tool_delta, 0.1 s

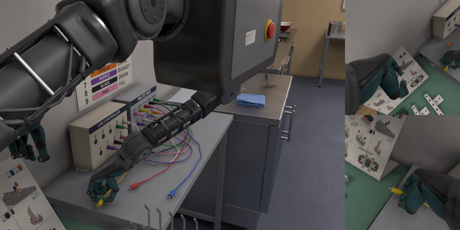R -227 661 852, -7 95 -29, -97 0 23, 0, tips 17 37 105, 19 54 107, 7 43 69, -10 40 61. L -324 406 675, 18 98 -11, 82 -21 -54, 8, tips 17 -30 107, 18 -64 108, 6 -44 74, -10 -40 66. Base. Camera 672, 0 39 92, 100 0 0

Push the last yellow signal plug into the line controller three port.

R502500493t501505498i501495498m500500497r500501498 L500500500500500500501t500501500i500500500m500500500r500500500
